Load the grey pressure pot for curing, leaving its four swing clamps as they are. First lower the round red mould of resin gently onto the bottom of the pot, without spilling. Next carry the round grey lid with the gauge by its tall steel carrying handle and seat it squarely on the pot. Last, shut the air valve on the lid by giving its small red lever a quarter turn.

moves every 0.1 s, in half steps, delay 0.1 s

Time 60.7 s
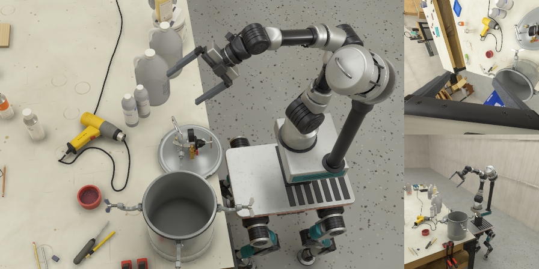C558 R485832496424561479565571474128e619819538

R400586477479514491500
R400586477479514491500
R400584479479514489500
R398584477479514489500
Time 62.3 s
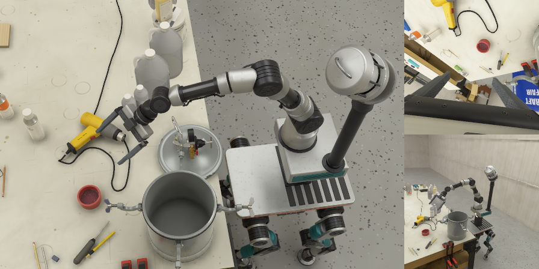C558 R420902481432569474559529424128e555831509

R455624485483514491500
R459626487483514491500
R465630488483514491500
R469630488485514491500
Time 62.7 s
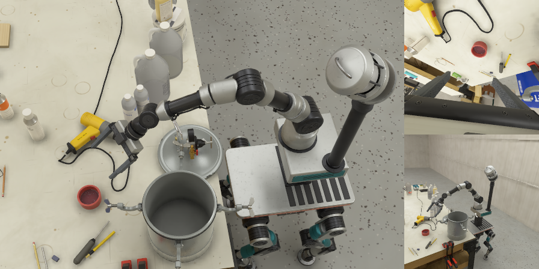C558 R412924478434570472553517417128e542842508

R475632490485514491500
R477630492485514491500
R482626493487512493500
R483614491487510493500
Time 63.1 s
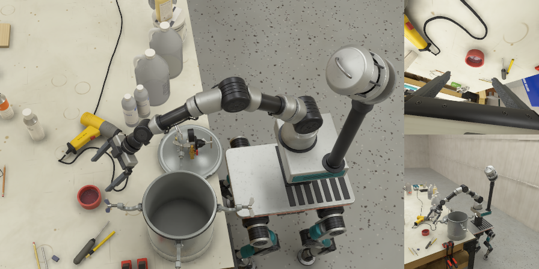C558 R407948476436571472546506412128e530854509

R489588493492508495500
R492558495494506496500
R496528498
R498510498
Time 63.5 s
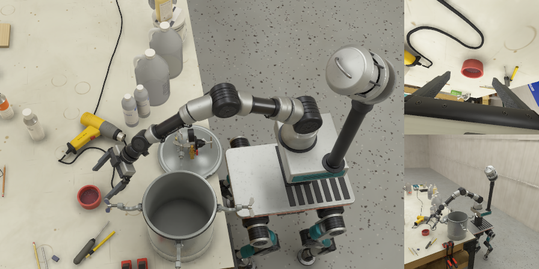C558 R405963475437572471542500409128e523865511

hold
hold
R500500500
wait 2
R494508496500500500497
R483518491500500500494
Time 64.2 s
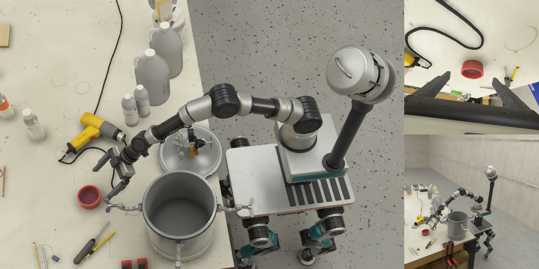C558 R405964475437572471542500409128e523866511

R467536482
R452548475500500500497
R444558472
R444558470
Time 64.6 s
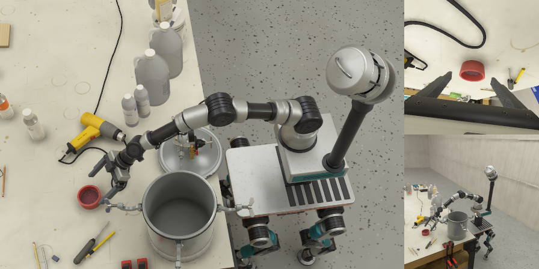C558 R398970472437572471542500409119e520874507

R454546475
R469532482
R483516491
hold
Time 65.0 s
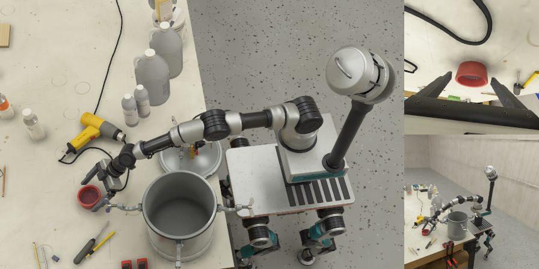C558 R391978468437572471542500409119e516892502

hold
hold
R500500500500500500465
hold
hold
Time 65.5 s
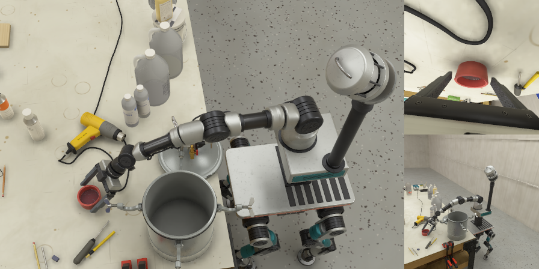C558 R390979468437572471542500409108e515894502

hold
hold
hold
hold
